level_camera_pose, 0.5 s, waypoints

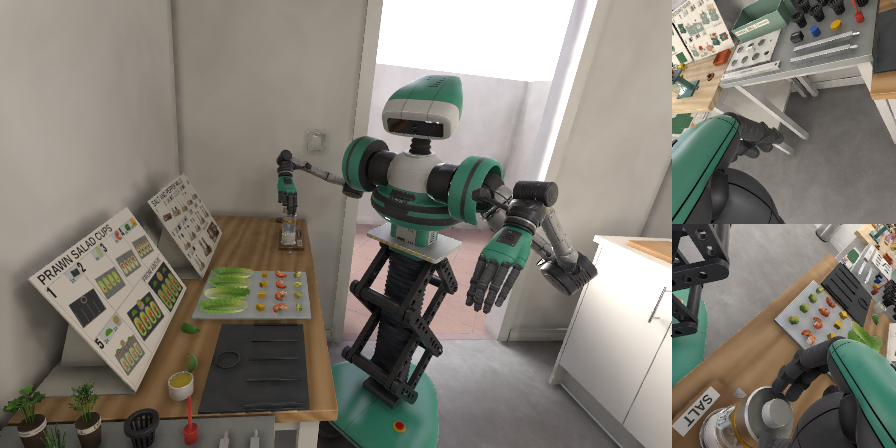R -148 446 1397, -1 100 -1, 32 -1 -95, 37, tips 15 21 124, 24 72 126, 6 73 125, -10 40 66, -21 39 59. L 331 333 624, 0 100 0, 68 0 73, 96, tips 15 12 123, 21 -106 124, 4 -106 125, -13 -107 122, -28 -104 102. Base. Camera 1397, 3 33 94, 100 -10 0
R463611599499600499532499405037t500500500i500500500m500500500r500500500l500500500 L583583406500600500568500573096t500500500i500500500m500500500r500500500l500500500 B500500500

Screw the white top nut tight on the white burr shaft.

R463611599500600499556499417034t500501500i500499500m500498500l500499501
